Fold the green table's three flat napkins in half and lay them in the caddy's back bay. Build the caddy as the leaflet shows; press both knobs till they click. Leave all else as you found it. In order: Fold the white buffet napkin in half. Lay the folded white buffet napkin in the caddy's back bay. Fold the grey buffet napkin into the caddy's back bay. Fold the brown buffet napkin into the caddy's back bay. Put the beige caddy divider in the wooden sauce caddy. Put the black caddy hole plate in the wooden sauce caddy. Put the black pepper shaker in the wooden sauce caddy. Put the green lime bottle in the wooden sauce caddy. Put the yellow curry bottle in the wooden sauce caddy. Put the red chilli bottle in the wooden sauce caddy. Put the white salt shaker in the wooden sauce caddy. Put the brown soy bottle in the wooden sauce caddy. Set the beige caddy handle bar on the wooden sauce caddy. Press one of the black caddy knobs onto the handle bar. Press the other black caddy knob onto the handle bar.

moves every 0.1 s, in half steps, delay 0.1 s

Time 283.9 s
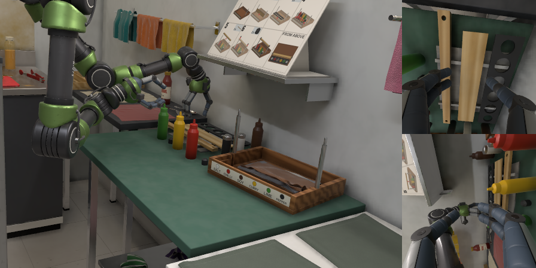C517 R473584640584514552488599493033t500474646i512524647m488525646e415595523 L508613690498600498583502556063t500541646i512461647m488461646e414576653

L510552488
L504532491
L501516494
hold
hold
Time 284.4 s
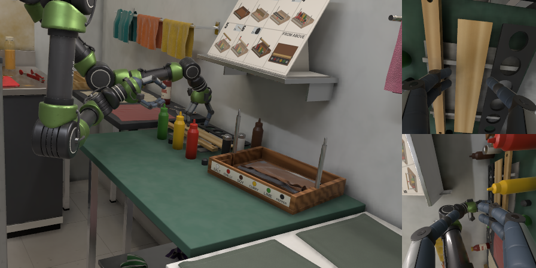C517 R473584640584514552488599493033t500474646i512524647m488525646e415595523 L510622688499600499583501556063t500541646i512461647m488461646e414576652

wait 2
L501500496
L502502491
L506504489
L506506487
L506506489
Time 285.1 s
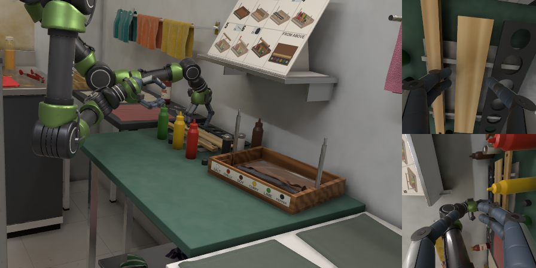C517 R473584640584514552488599493033t500474646i512524647m488525646e415595523 L510622687499600499583501556063t500541646i512461647m488461646e414576652

L504508489
L504510491
L502512491
L501512494
L501512496
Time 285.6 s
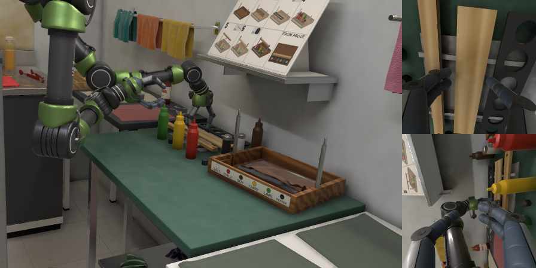C517 R473584640584514552488599493033t500474646i512524647m488525646e415595523 L511624685499600499583501556063t500541646i512461647m488461646e415576651

L499512496
L500508498
L502504502
L505502503
L507498505
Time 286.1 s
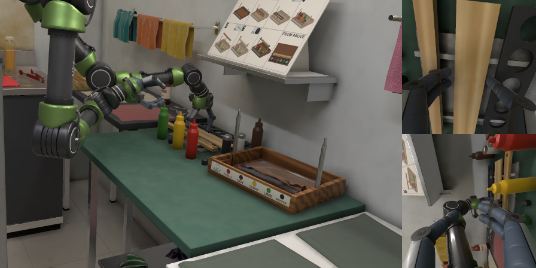C517 R473584640584514552488599493033t500474646i512524647m488525646e415595523 L512626685499600499583501556063t500541646i512461647m488461646e415576651

L505498503
L500500500
L496504499
L493506497
L493508497
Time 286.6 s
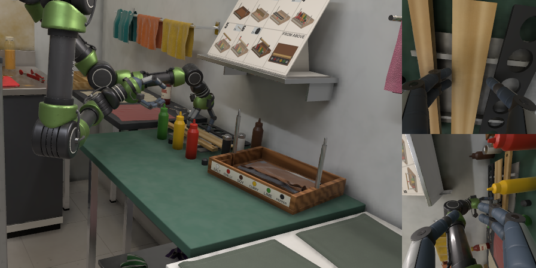C517 R473584640584514552488599493033t500474646i512524647m488525646e415595523 L513627686499600499583501556063t500541646i512461647m488461646e416575651

L495508497
hold
L498504498
hold
hold
